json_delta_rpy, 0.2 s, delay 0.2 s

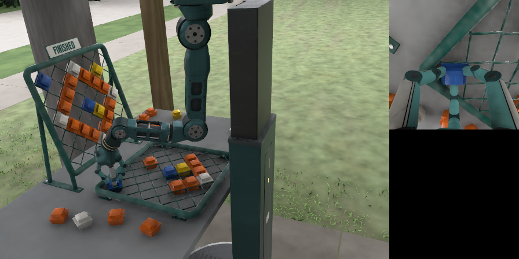R 396 152 41, 0 0 -100, -98 -22 0, 35, tips 0 -26 151, 24 14 151, -21 12 151. Base. Camera -402 1082 803, 38 -82 -43, -92 -39 -7

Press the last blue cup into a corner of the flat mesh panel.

{"arm": {"position": {"x": 0.3, "y": 0.5, "z": 3.9}, "grip": 0.26, "thumb": {"thumb_x": 0.0, "thumb_y": -7.0, "thumb_z": 1.4}, "index": {"index_x": 8.6, "index_y": 4.4, "index_z": 2.4}, "middle": {"middle_x": -8.1, "middle_y": 4.3, "middle_z": 2.5}}}
